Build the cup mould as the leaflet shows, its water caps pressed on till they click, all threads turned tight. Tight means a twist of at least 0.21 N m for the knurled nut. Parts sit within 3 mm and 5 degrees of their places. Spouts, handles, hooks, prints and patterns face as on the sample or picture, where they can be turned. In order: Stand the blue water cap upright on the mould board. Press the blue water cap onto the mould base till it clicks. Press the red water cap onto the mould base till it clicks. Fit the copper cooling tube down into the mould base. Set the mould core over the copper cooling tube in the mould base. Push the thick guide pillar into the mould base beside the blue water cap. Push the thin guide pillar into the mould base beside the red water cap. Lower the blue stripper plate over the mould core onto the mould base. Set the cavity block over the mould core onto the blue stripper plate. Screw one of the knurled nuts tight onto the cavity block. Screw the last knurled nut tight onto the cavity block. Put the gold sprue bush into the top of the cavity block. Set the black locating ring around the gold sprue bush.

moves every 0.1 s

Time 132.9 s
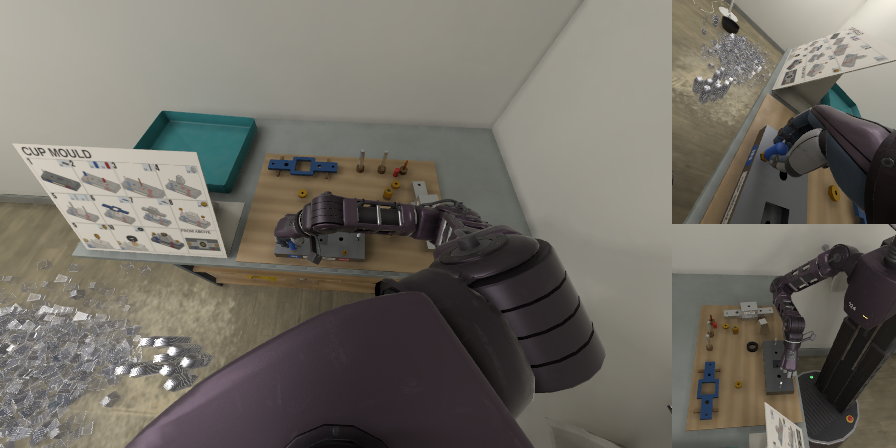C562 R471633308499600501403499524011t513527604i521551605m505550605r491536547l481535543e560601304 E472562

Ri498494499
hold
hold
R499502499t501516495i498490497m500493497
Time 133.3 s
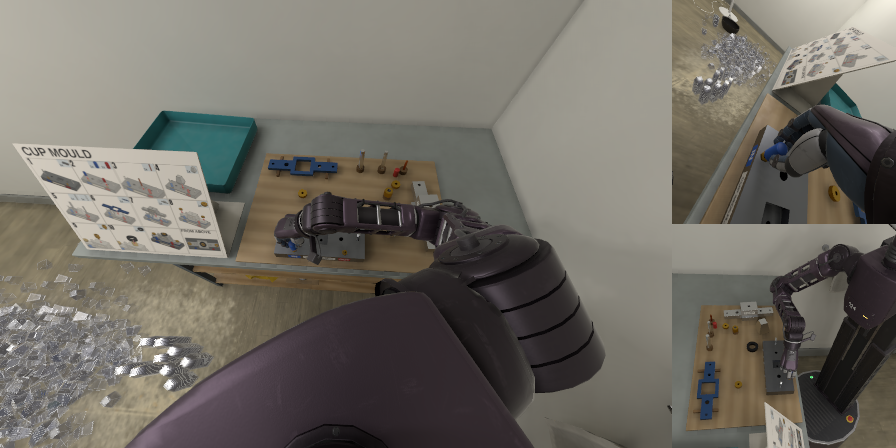C562 R471633308499600501403499524011t513527604i520552606m505550605r491536547l481535543e560601304 E472562

R500505499t502525489i498485494m500489494r500500501
R500506499t503528487i498484493m500487494
R500506500t503528487i497483493r500501500
R500507499m499486493
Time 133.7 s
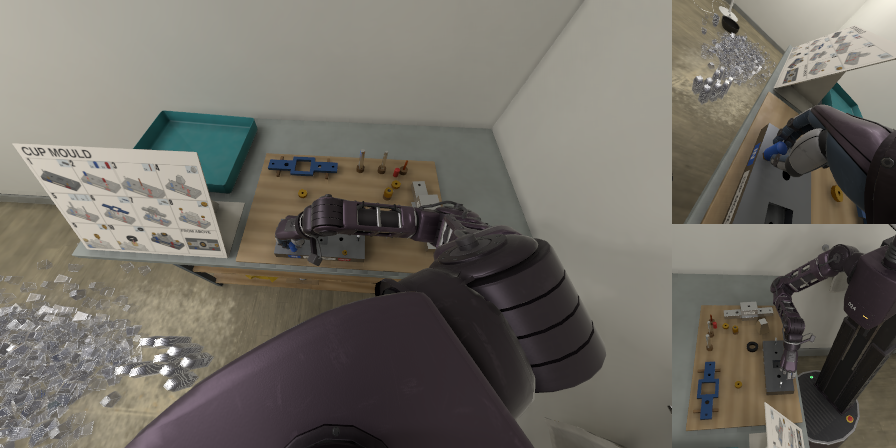C562 R471635308499600501403499524009t512528604i521551605m506550605r491536548l481535543e560602303 E472562

R500508499
R500509498r500500499
R500511499
R500514499
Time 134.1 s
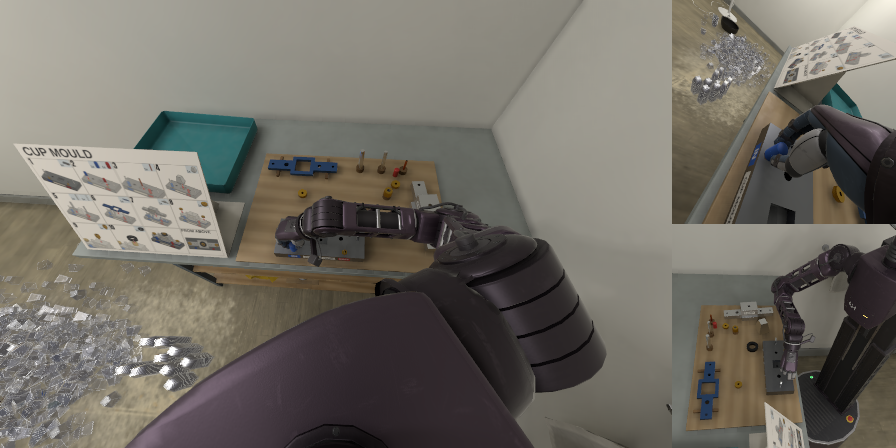C562 R470636309498600502403497524009t512527604i519550605m507549605r491536547l481535543e560602303 E472562

R500515499i499485494
hold
hold
hold
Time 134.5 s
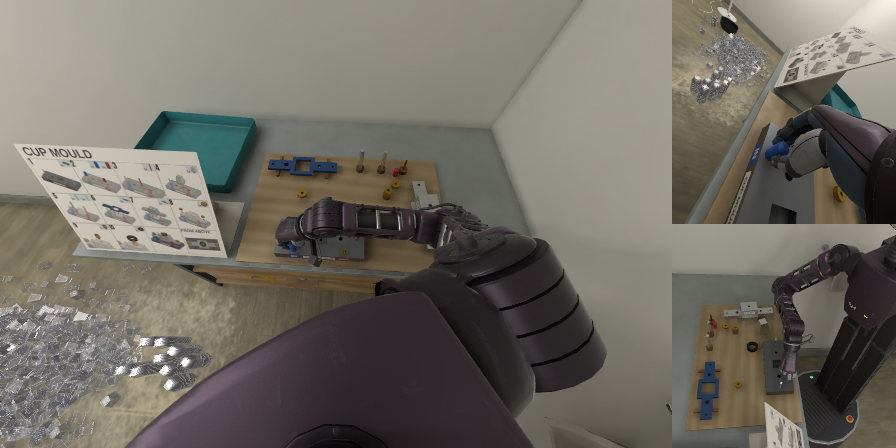C562 R470637309498600502403497524009t511527604i521549605m507549604r491536547l481535543e560603303 E472562

hold
R501510499
R501507499
R501502499499500498500
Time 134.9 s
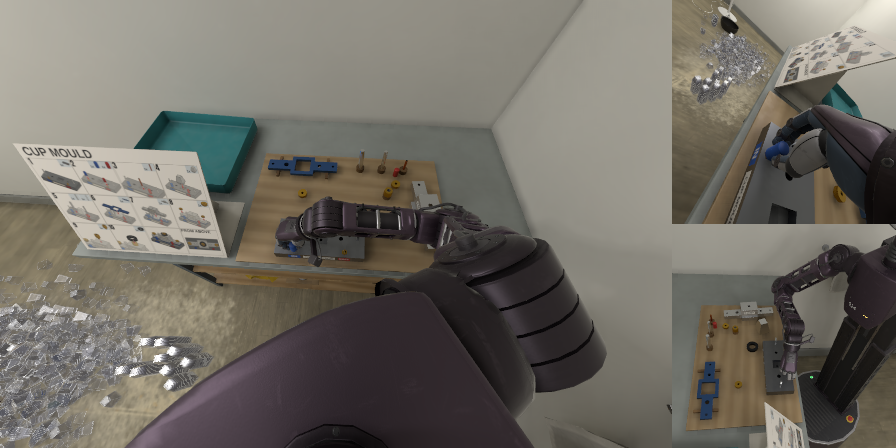C562 R470637309498600502403498524009t511528604i522549605m507549605r491536547l481535543e560602303 E472562

R500499499
R500499499
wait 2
R500498499t504522492i496490496m497489495
Rt504517494i497492497m497491496
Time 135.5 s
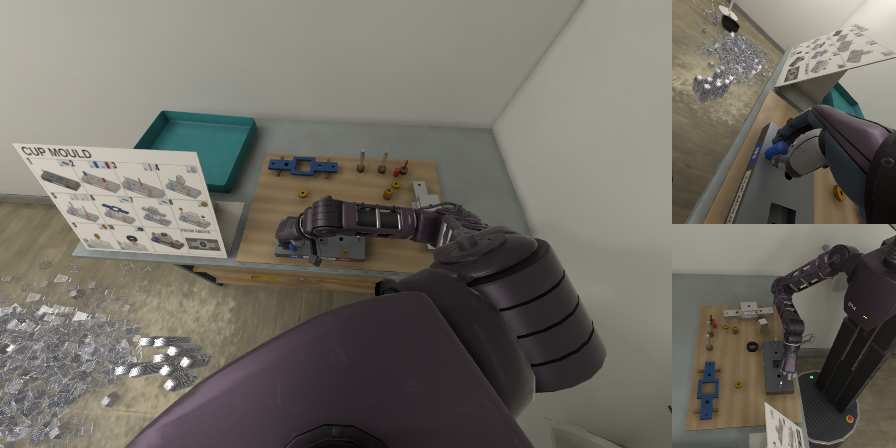C562 R471636308499600501403499524009t511528604i522550605m507550605r491536547l481535543e560602303 E472562

R500497499t503513496i497494498m498492497
R500496499t503511497i498494498m499494497
Rt503508498i498495499m500495498
Rt502507498
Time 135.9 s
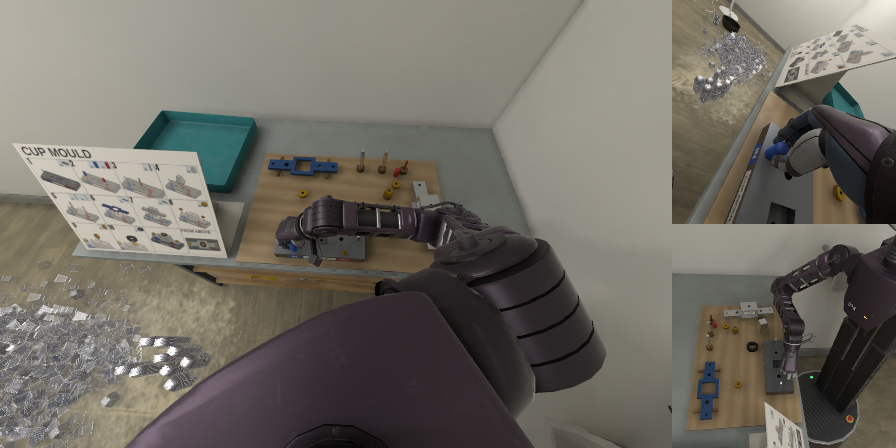C562 R471636308499600501403499524010t511528604i520551606m505550605r491536547l481535543e560602303 E472562

Rt502506498i499495498m500496498
Ri499495498r500499501
Rt501505498m500496498l501499501
Rt501505499i499496499r500499502
Rt500505499m500497499l501499502
Rt500504499
Rr500500501
Rt500502499i499497499m500498499
R499500499t501500500i500499500m500499500r500500499l500500499
Rt500498500i500502500m500502500r500500499
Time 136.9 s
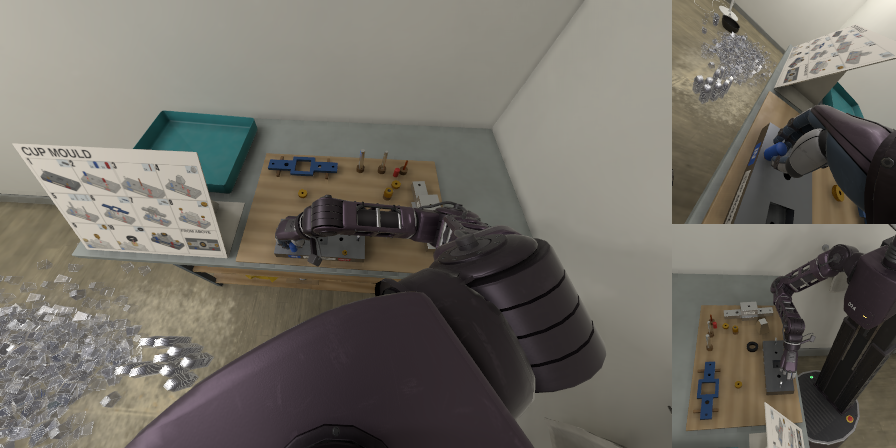C562 R471636308499600501403499524012t511526604i521552606m505550606r492535549l482534545e560602303 E472562

Rt500496500i500505500m500504500
R500500499t501491500i500509499m500510499r500500501l500500501
Rt501493500i500507499m500509499
Rt502496500i500504500m500506500r500498503l500499504
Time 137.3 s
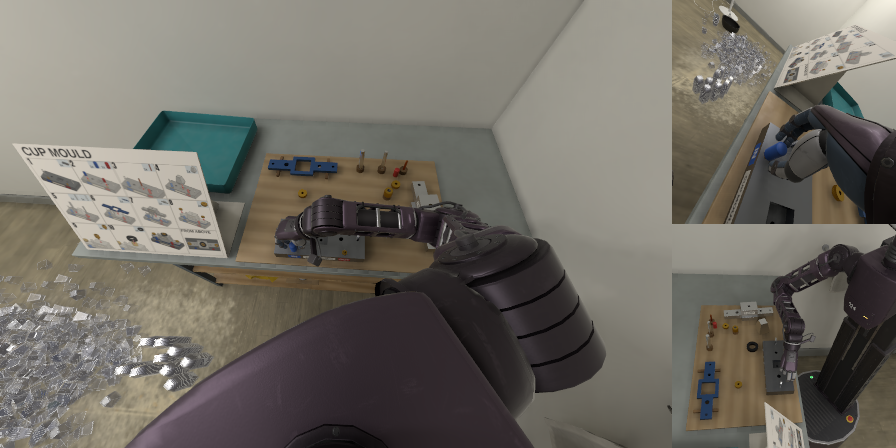C562 R471635308499600501403499524026t511520604i521559605m505558605r492535550l482534545e560602303 E472562

Ri499500500r500498503
R499496499r500498503l500500503e500495501
R499488499r500500502l501500501e500487501
R499480500r500500502l501500501e500480501
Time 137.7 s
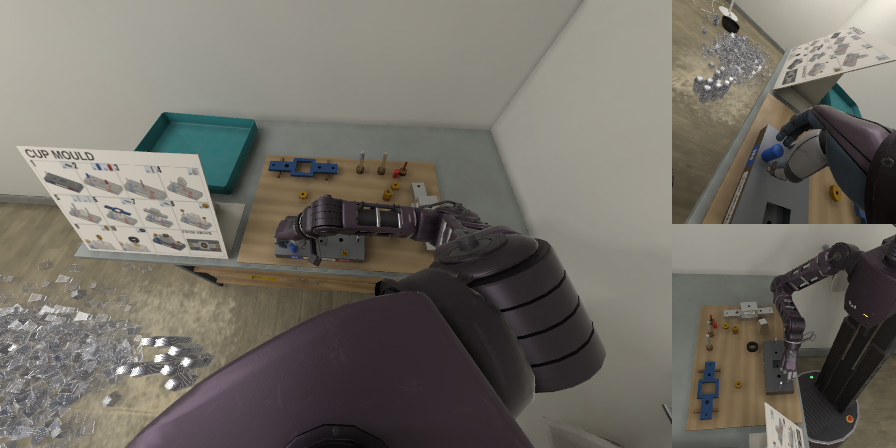C562 R471635308499600501403499524028t513519604i520560605m505560606r492533553l482533548e560603303 E472562

R499473500l500500501e500476501
R500472500l500500501e500475501
R499473499r500501501l500500501e500475501
R499476499e500476500
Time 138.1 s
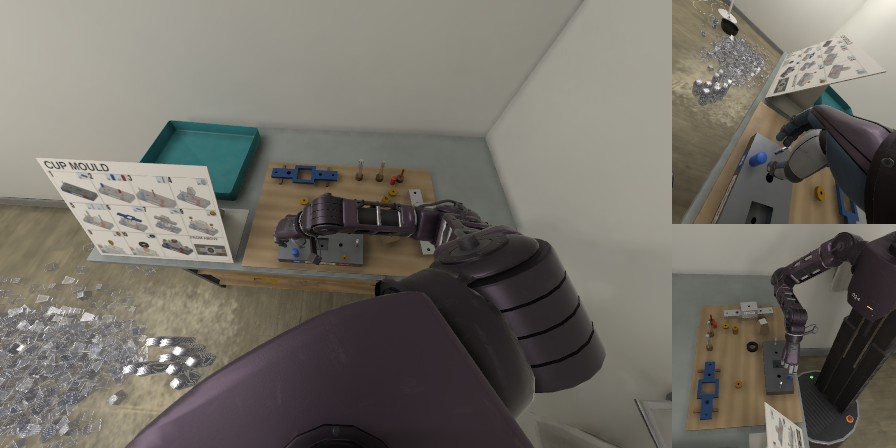C562 R471634308499600501403499524028t513519604i520560605m505560606r492533555l482533549e560603304 E472562

R499477499e500477500
R499478500r500500501e501477500
R499478500e501477500
R499480499e501477499
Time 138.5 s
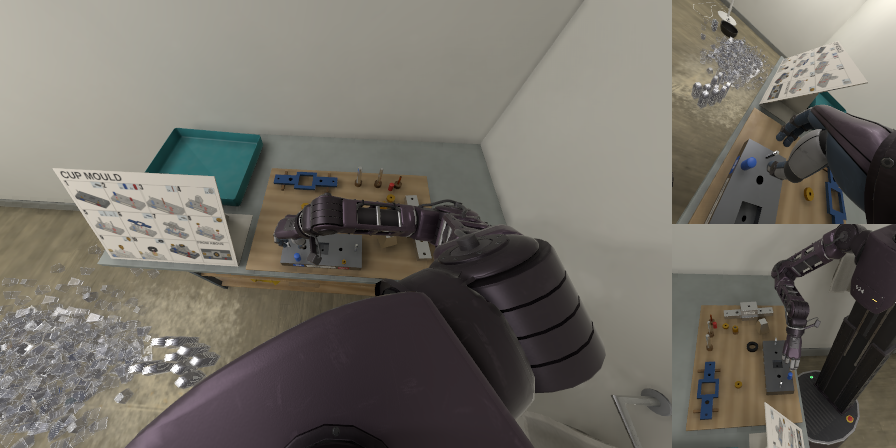C562 R471634308499600501403499524028t513519604i520560605m505560606r492534555l482533550e560602304 E472562

R499486499e502481497
hold
hold
hold
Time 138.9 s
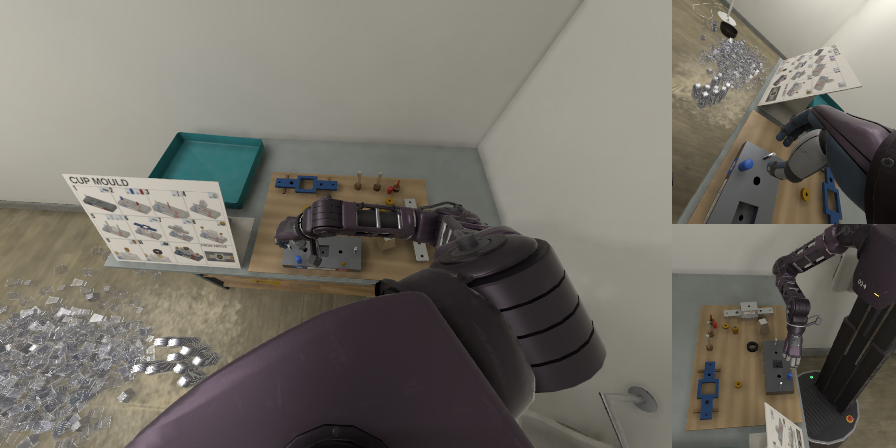C562 R471636308499600501403499524028t513519604i520560605m505560606r492534556l482533550e560602303 E472562

hold
hold
hold
Re499507492
Re496516481
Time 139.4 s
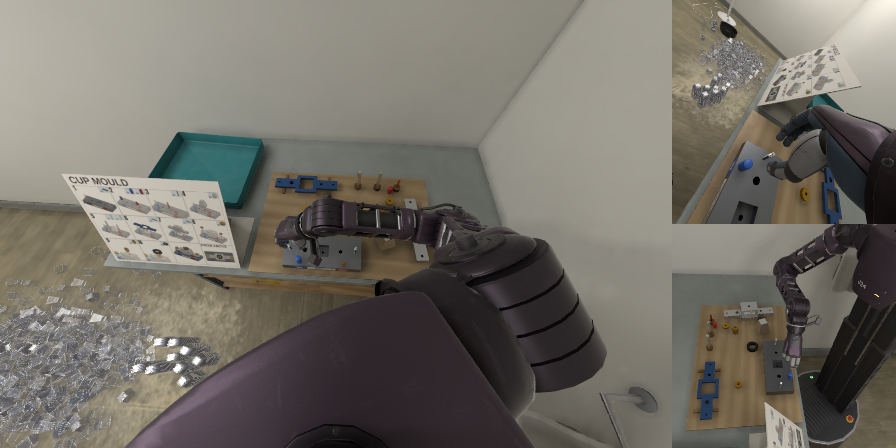C562 R471636308499600501403499524028t513519604i520560605m505560606r492534556l482533550e560603302 E472562

Re493522473
Re491523470
R500500500t500499500i500501500e489522469
R503500502502501501500e498512478
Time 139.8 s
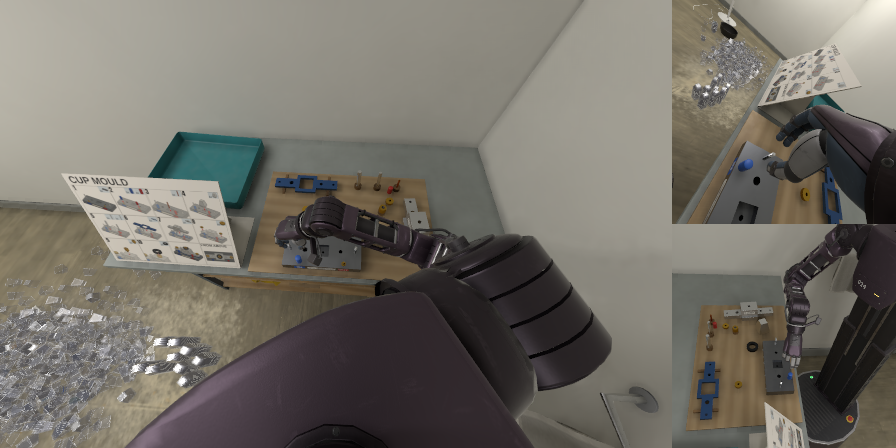C562 R471635308499600501403499524029t513519604i520560605m505560606r492534556l482533550e556611291 E472562

R508499506503501503500e511500491
R514498511506502506500e526491496
R521498517509503508500e535488493
R527498521512504510500e541485487
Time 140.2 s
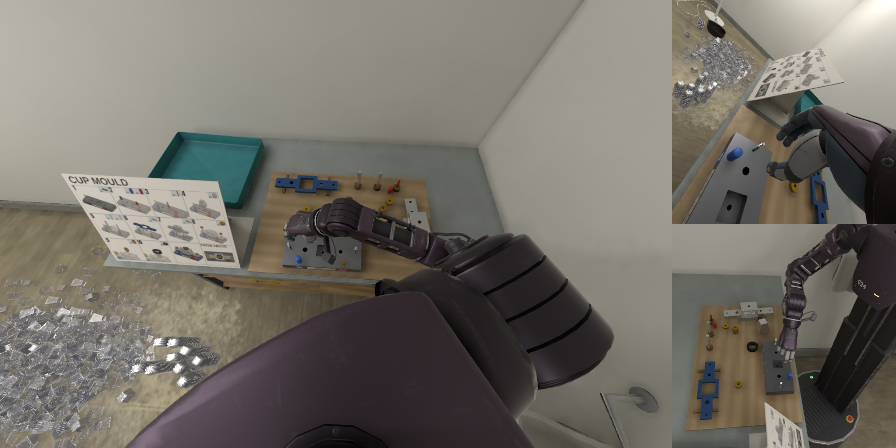C562 R476635313492599508404490526030t512518604i520561605m505560606r492534556l482533550e564610287 E472562

R532498526515505510500e544481483
R537498530516507509500e543478481
R541499533517508507500e539478479
R542500536516509504500
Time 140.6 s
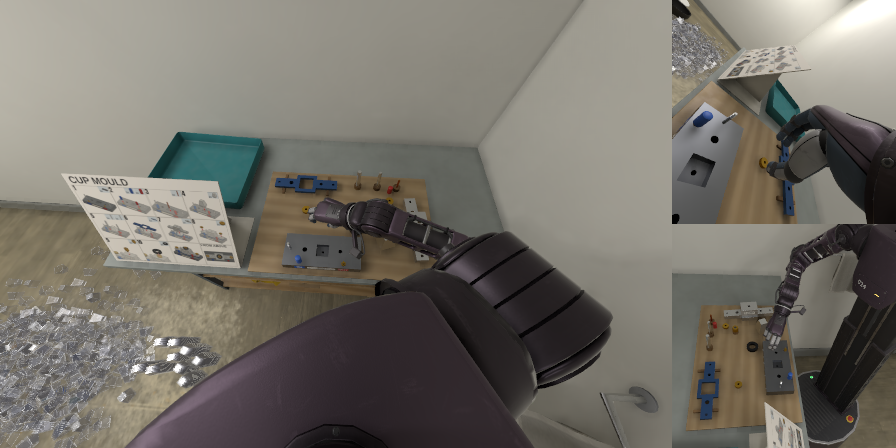C562 R492634327481593533410471531030t512518604i520561605m505560606r492534556l482533550e581602281 E472562

R543500537514510502500
R542501538511511500500
R542502539508511498500
R542504539504511497500
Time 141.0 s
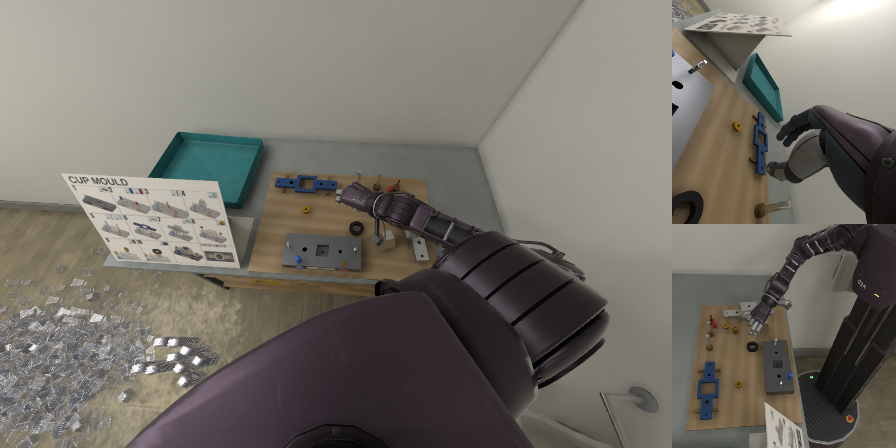C562 R510634343487587547414466539030t512518604i520561605m505560606r492534556l482533550e589595276 E472562

R542505540502512497500
R542506540499512497500
R542508540497511497500
R542511540493510498500
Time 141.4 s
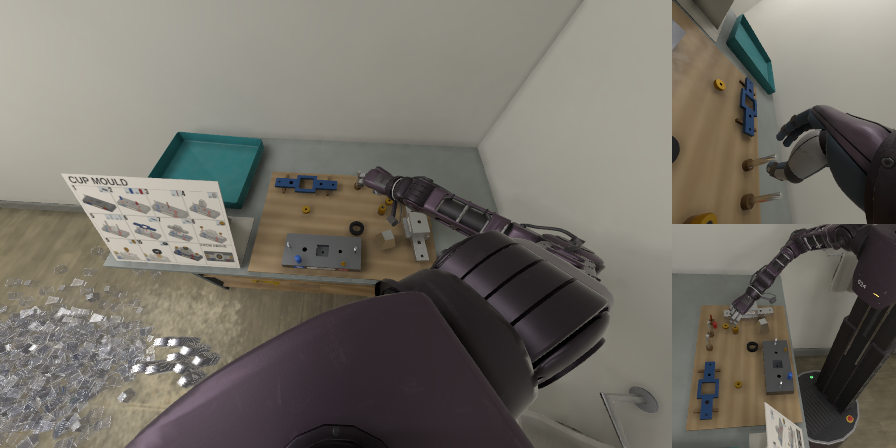C562 R527637359497589546420470552030t512518604i520561605m505560606r492534556l482533550e592589280 E472562

R541514540490510499500
R538518539487510499500
R536521536484509500500
R533524532482508500500e487477541
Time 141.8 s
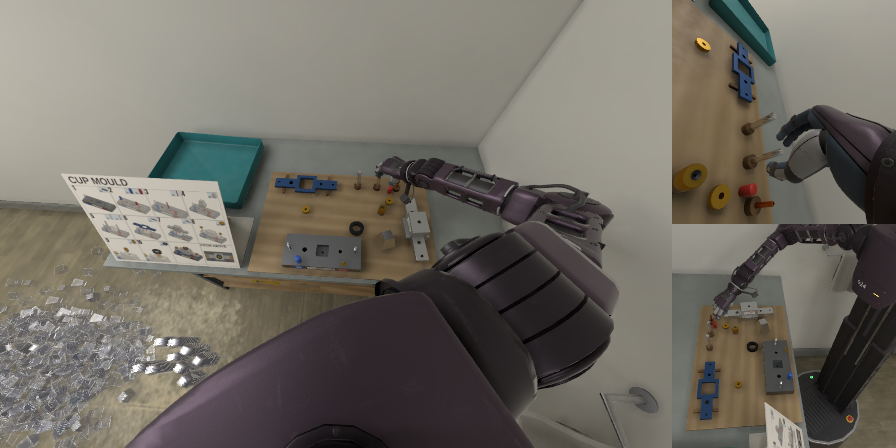C562 R543645373502596528428482567030t512518604i520561605m505560606r492534556l482533550e592578294 E472562

R530525527483507501500e481497529
R519527519484505502500
R511527512485504502500
R505524506487503502500
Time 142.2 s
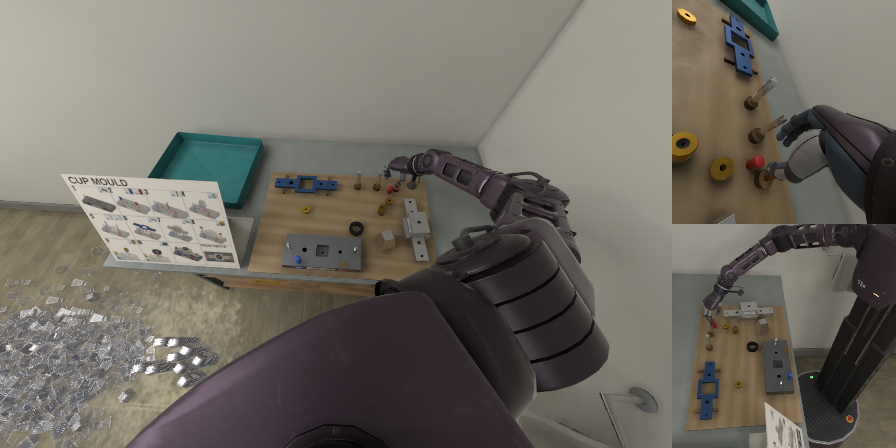C562 R550655380502600509432494573030t512518604i520561605m505560606r492534556l482533550e583582303 E472562

R502518503491502501500
R500511500494501501500
R499505499
hold
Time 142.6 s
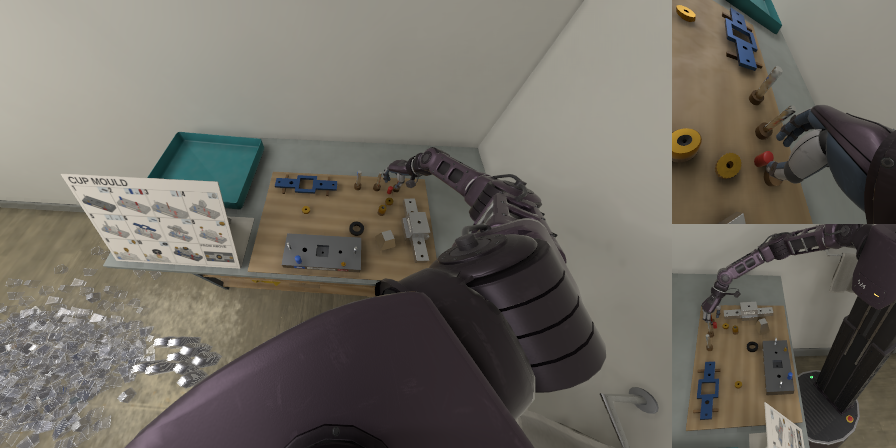C562 R551661380500600499434500575030t512518604i520561605m505560606r492534556l482533550e577586306 E472562

hold
hold
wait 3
R500498499
hold
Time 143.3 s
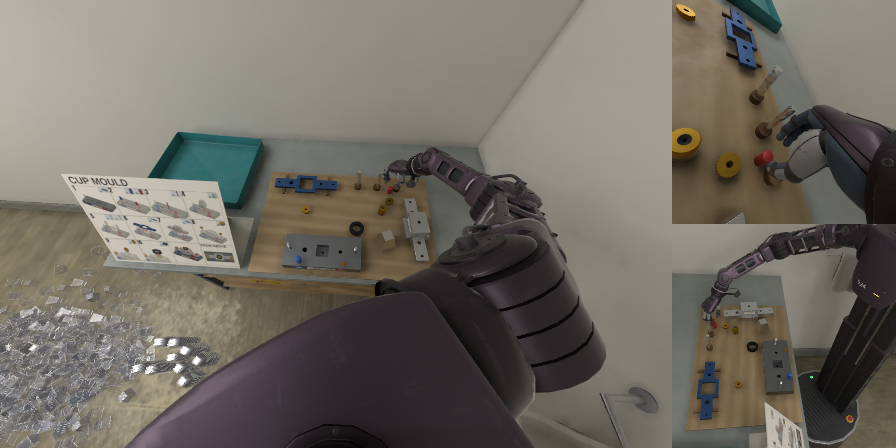C562 R551660380500600500434500575030t512518604i520561605m505560606r492534556l482533550e577586306 E472562

hold
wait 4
R499503498t500503500i500499500m500498499
R499508498t501508499i500496500m500496499r500500498l500500499
R499514499t500502500i500499500m500498500r500500499l501500500
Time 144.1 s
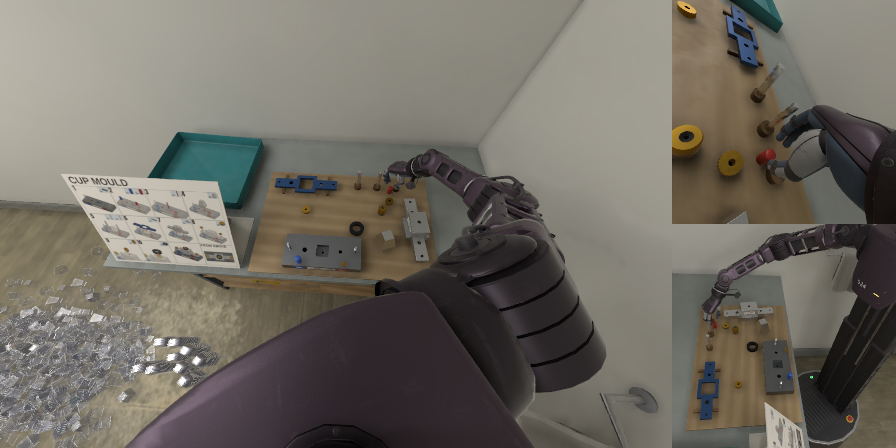C562 R551663380500600499434500575023t513522604i520559605m505558605r492534555l482533549e576587306 E472562

R498516500t500499500m500501500r500500501
R498514499r500500501l500500501
R499511499
hold
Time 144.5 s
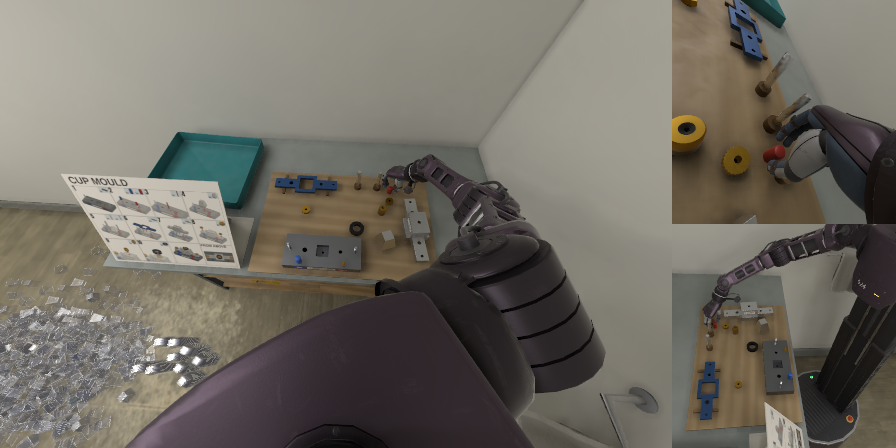C562 R551668380500600499434500575027t513520604i520559605m505559605r492534556l482533550e571591307 E472562

hold
R499499499
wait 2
Rt500505500i500495500m500496500
hold
Ri500495500m500496500
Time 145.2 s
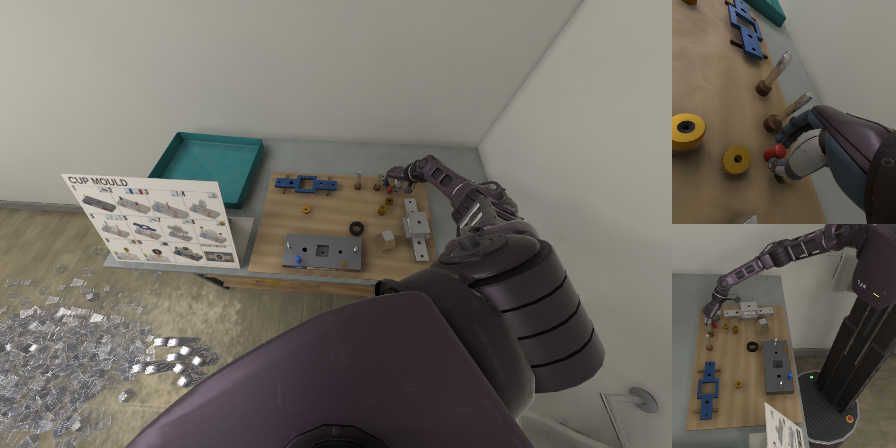C562 R551668380500600500434500575020t513523604i520555605m505556605r492534556l482533550e570591307 E472562

Rt500504500i500495500m500496500
Ri500495500m500496500
Rt500503500i500495500m500496500
Rt500499500i500498500m500495500
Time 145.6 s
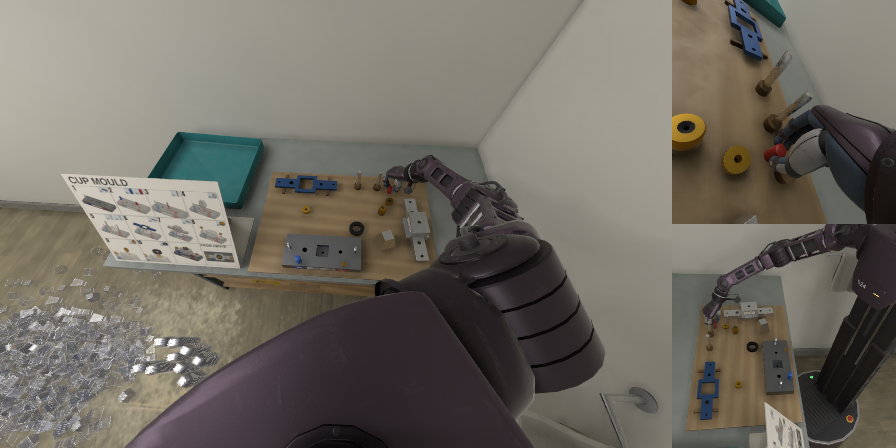C562 R551668380500600500434500575014t512525604i520551606m505552605r492534556l482533550e570591307 E472562

Ri500500499m500495500
Rm500495500
Rt500505499i500497499m500500499
Rt501510498i500495499m500500499r500500498l501500498
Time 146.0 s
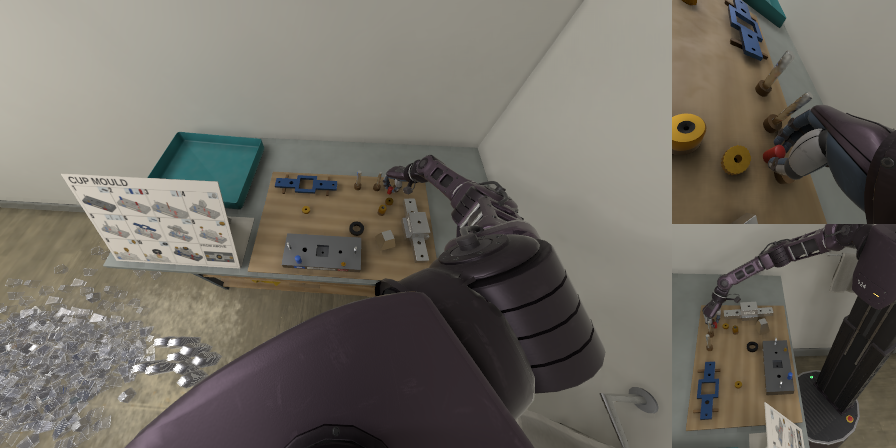C562 R551668380500600500434500575013t513524604i520550605m505550605r492534556l482533550e570591307 E472562

Rt500507499i500496500m500501499
Rr500500497
Rm500498499l500500498
Rt501506499i499496499m500497499r500500498l500500498
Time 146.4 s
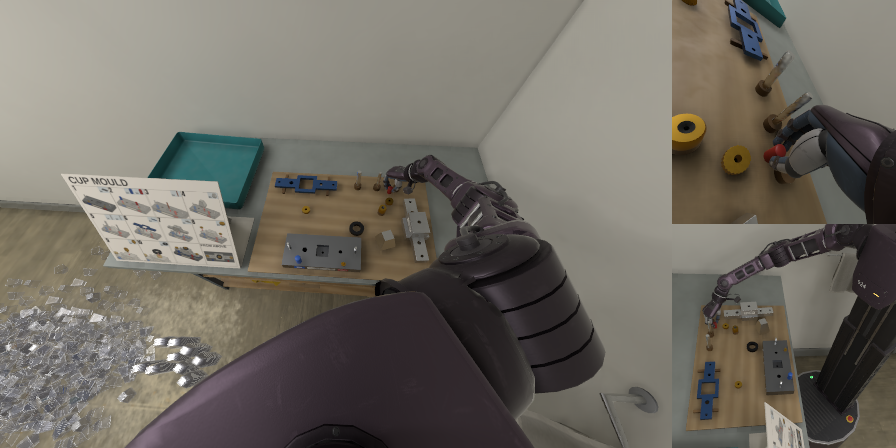C562 R551668380500600500434500575012t512526605i521550606m505551605r492534553l482533548e570591307 E472562

Rr500500498
Rt502507498i499495499l500500498
R499498499r500501498
R499492499
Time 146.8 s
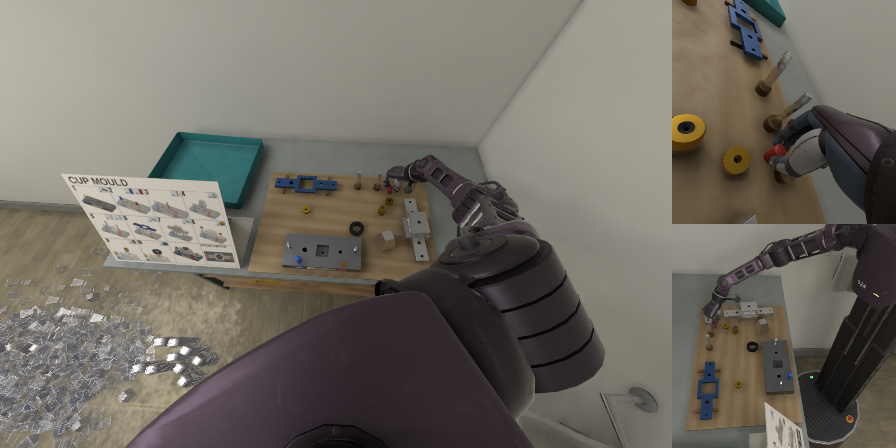C562 R551668380500600499434500575011t512526604i521550606m506550605r492534551l482533546e571591307 E472562

R499483498500499500500
R498471496501497500500
R494463491500496500500
R489456481500494500500r500501499l500501499
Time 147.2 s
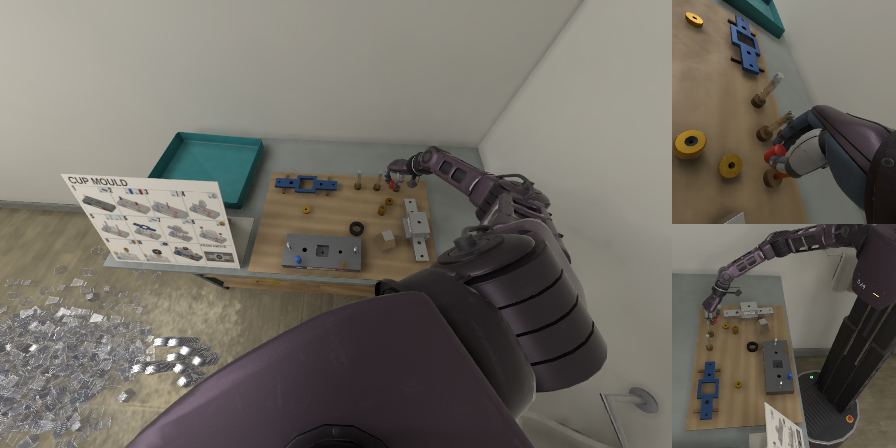C562 R550658379500600500431500573011t512526604i521550606m506550605r492534550l482533545e579585305 E472562

R482455471500492500500t501508498i498494498m500497499
R476461462500490500500t502509498r500501498
R472469455499489500500m499496499l500501499
R469478450499489500500
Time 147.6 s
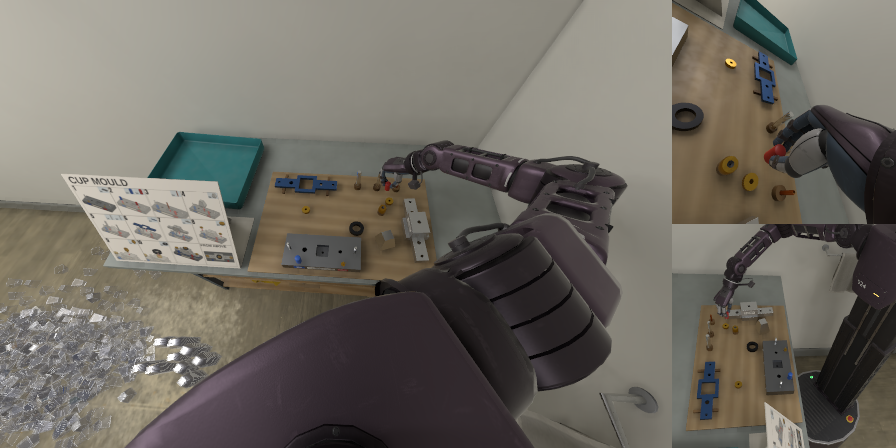C562 R541642363501600500422501562011t513526605i520550606m505550605r492535548l482534544e591570301 E472562

R467485448499489501500r499501499l500501499
R466491447500488501500
R467496447500488501500
R466500447499488500500
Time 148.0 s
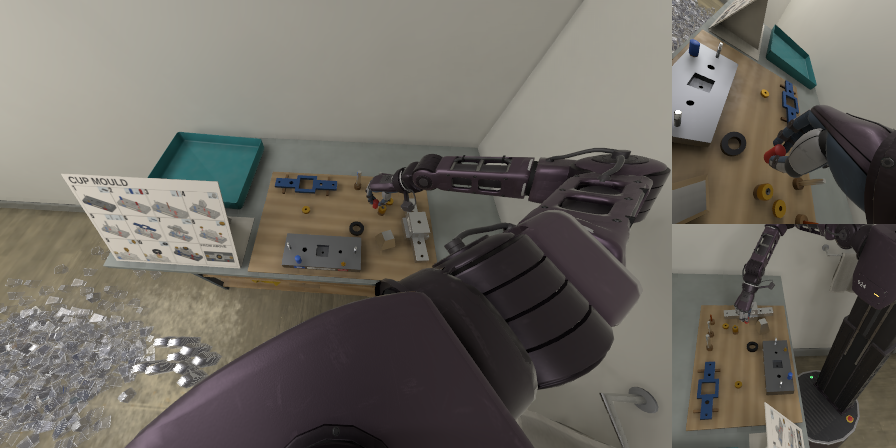C562 R528639343501600501413500549011t513526605i520550606m505549605r491536548l482535543e595562299 E472562

R467504447499488500500
R467508447499488500500
R467511447500489501500t501509497i499493497m500498499r500500499
R468514450500490501500e493529493
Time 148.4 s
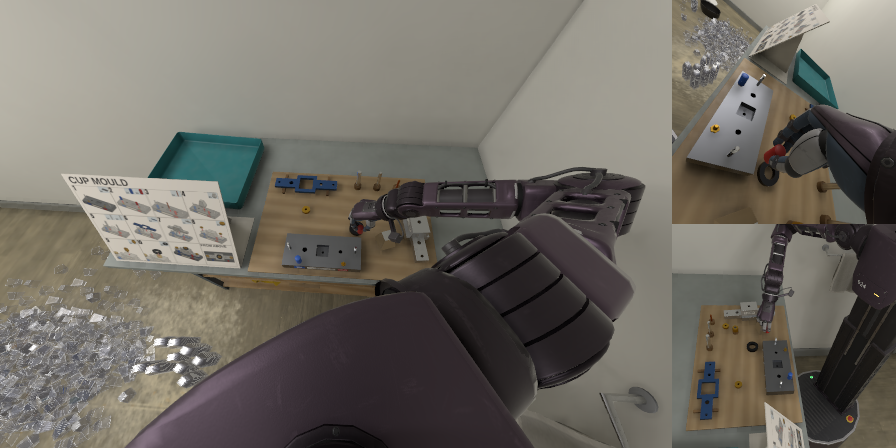C562 R515642322500600500406500535011t513526604i520549606m505550605r491536547l482535543e595569297 E472562

R470518452500491500500t500508498i499494498
R474520459500492500500t501507498m501499499r500500501
R479522466499494500500i499495499l501499501
R486520478499496500500i499495498r500499501
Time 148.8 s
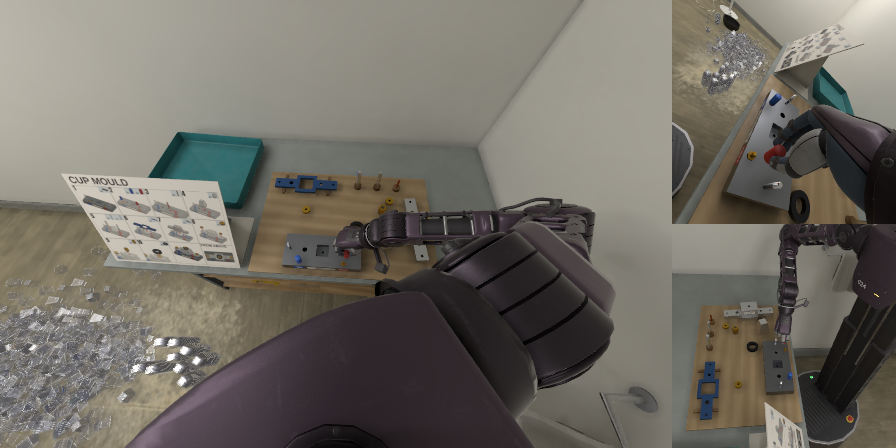C562 R507649308500600500404500527011t512526604i520550606m505550605r491536548l482535543e591582293 E472562

R492517488500497500500r500499501
R496511495
hold
hold
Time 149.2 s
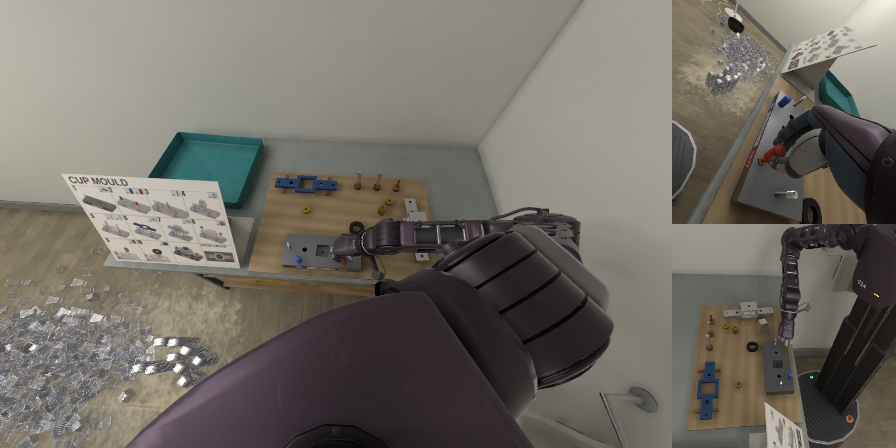C562 R505654305500600500403500524012t512526604i520550605m506550605r491535549l482534544e589587291 E472562

hold
hold
hold
hold
R499500501
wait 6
R500501501498500501500
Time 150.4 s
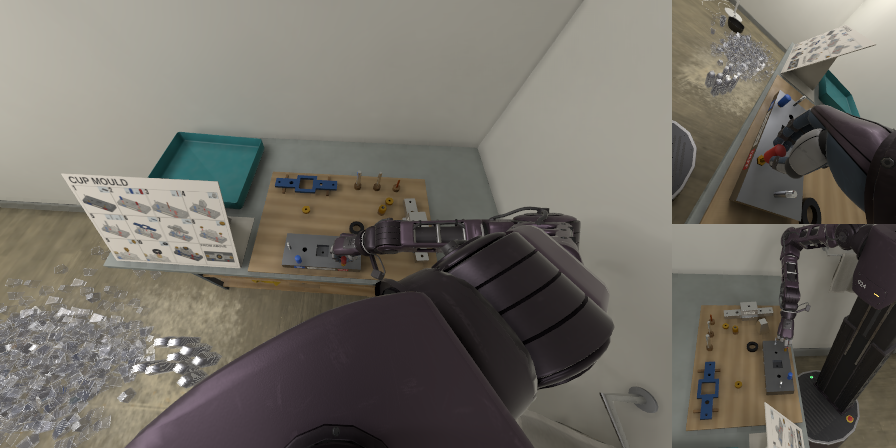C562 R505654305500600500403500524012t512526604i520550605m506550605r491535549l482534544e589587291 E472562

R500501502497500502500
R500503502
R499504500
R499505499
